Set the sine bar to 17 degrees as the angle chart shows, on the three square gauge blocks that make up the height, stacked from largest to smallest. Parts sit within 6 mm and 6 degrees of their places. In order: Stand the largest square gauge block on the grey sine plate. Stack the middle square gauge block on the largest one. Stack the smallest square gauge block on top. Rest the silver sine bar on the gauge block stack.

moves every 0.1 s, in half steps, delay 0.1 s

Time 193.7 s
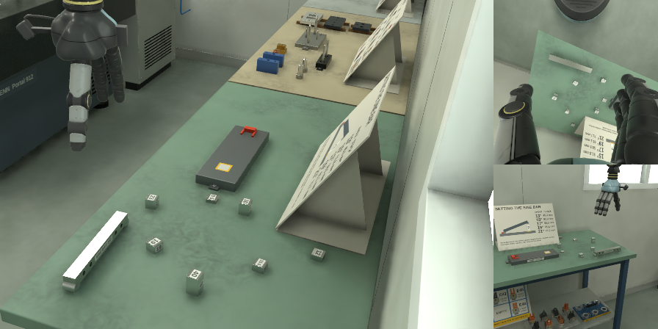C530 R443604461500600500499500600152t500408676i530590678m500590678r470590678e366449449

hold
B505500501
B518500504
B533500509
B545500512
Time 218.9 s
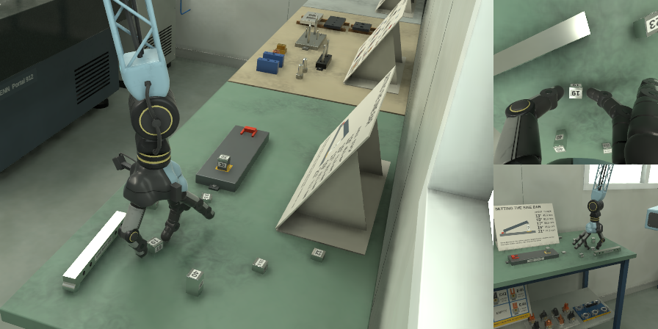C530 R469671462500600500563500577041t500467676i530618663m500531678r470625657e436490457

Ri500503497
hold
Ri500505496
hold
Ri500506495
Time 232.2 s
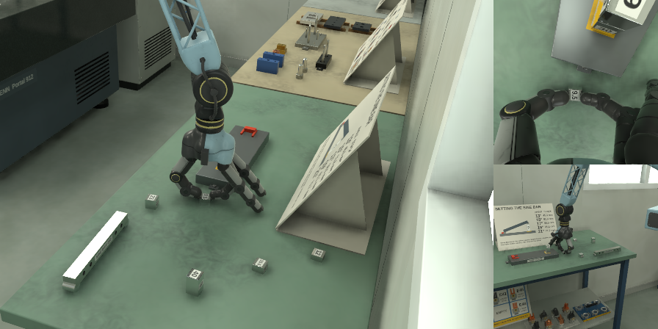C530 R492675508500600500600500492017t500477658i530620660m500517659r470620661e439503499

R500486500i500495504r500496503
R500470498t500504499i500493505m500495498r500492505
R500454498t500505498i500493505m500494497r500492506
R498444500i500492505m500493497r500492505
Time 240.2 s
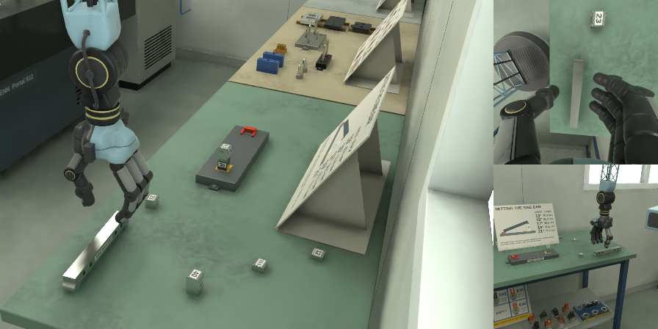C530 R446655469500600500597500476059t500458676i530539678m500540678r470539678e423472470

R495506484t500504500i500497500m500497500r500497500
R492514468t500506500i500495500m500495500r500495500
R490520452500502500500i500495500m500495500
R489526446500504500500t500505499i500496500m500495500r500496500
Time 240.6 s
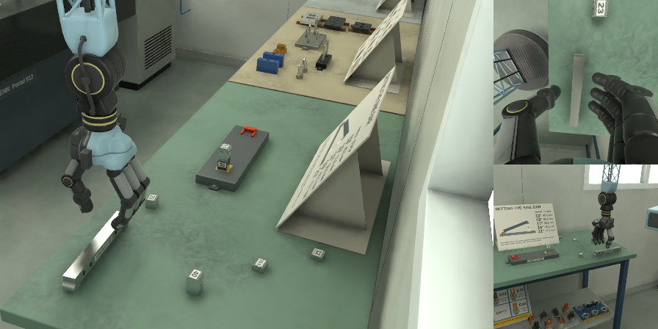C530 R445657465500600500597500476052t500461676i530536678m500536678r470536678e424473468

R489538450t500508498i500496499r500497499
R494548462t500502500i500499500m500499500r500499500
R497546480t500503500i500498500m500498500r500499500
R500538494t500498501i500500501m500499500
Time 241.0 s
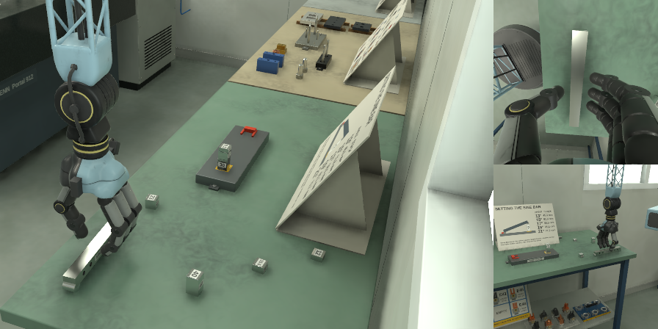C530 R443664456500600500597500474043t500467675i530533678m500533678r470533677e429480458

R500522498t500499500
R500510500
hold
R498500500
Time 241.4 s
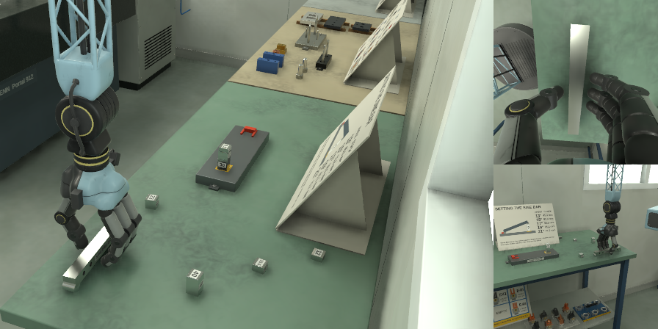C530 R443670455500600500597500474043t500466676i530533679m500532678r470533678e433485457

hold
hold
hold
Rt500503500i500495499m500497500r500497500
Rt500507500i500492499m500493500r500494500
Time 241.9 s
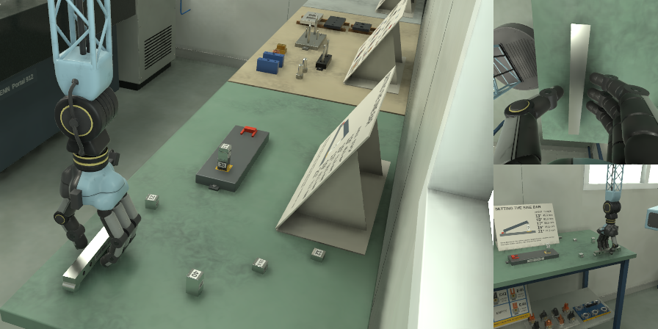C530 R443670455500600500597500474043t500466676i530533679m500532678r470533678e433485457

Rt500510500i500489499m500490500r500491500
Rt500511500i500489500m500489500r500490500
Rt500511500i500490500m500489500r500489500
Rt500505500i500501500m500495500r500496500
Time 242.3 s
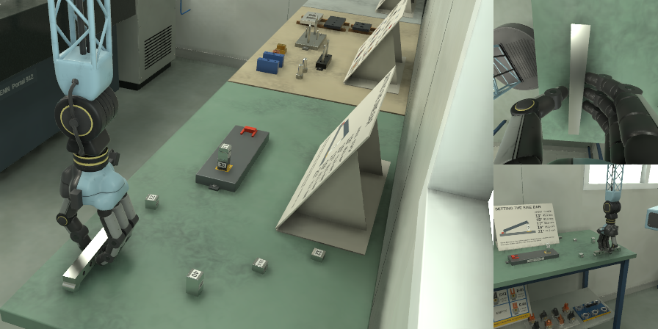C530 R443670455500600500597500474023t500476676i530522678m500522678r470523678e433485457

Rt500500499i500499499m500499499r500501500
Rt500511495i500493497m500494497r500496498
Rt500522491i500486496m500487495r500489496
Rt500529486i500482494m500482493r500484494
R500492500m500483494
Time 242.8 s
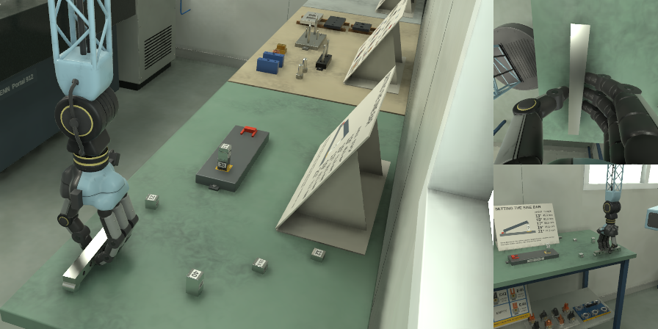C530 R443670455500600500597500474020t500478675i530521678m500521678r470521678e433485457

R500482500
R500462500i500484494
R500442500t500527487
R500432500
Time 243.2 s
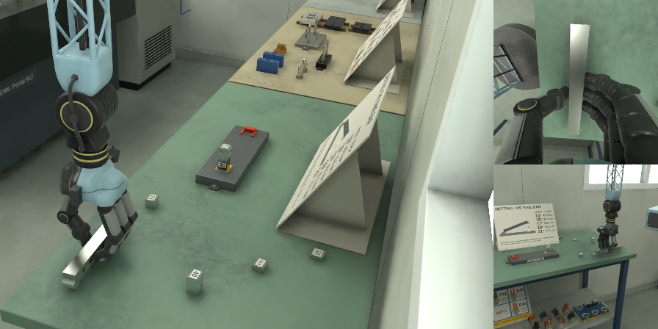C530 R443667455500600500597500474018t500479675i530520678m500520678r470520677e431482457

R500438500
R500456500
R500478500
hold
